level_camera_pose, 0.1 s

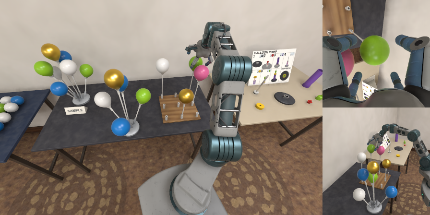R 240 435 813, 0 82 57, 57 -47 67, 120, tips 0 -69 157, 70 0 158, 0 70 158, -69 0 158. Base. Camera 1564, 0 75 66, 100 0 0
R560609453500582557557453567120t500500500i500500500m500500500r500500500 B500500500

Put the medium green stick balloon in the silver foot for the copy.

R560612455500582558557453567120
